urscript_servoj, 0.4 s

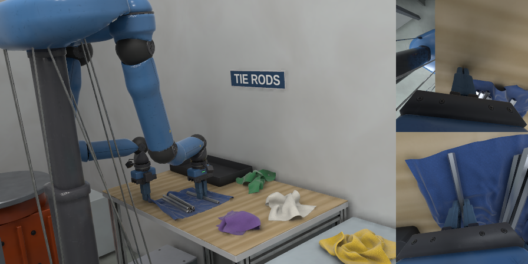R joints -32 11 74 0 -86 -61, 438 5 876, 0 0 -100, -100 -4 0, 13. L joints -15 -25 111 0 -86 -77, 268 168 881, 0 0 -100, 100 -2 0, 2. Torso joints 845. Base. Camera -632 -1452 1544, 58 78 -22, 79 -61 -9
servoj([-0.5535, 0.1967, 1.2970, -0.0033, -1.4967, -1.0583]) # right
rq_move(221) # right
servoj([-0.2531, -0.4399, 1.9365, -0.0024, -1.4929, -1.3363]) # left
rq_move(249) # left
set_torso([0.845])
set_base([0.000, 0.000, 0.0000])

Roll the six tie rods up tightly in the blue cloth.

servoj([-0.5612, 0.1781, 1.3845, -0.0034, -1.5654, -1.0509]) # right
rq_move(233) # right
rq_move(245) # left
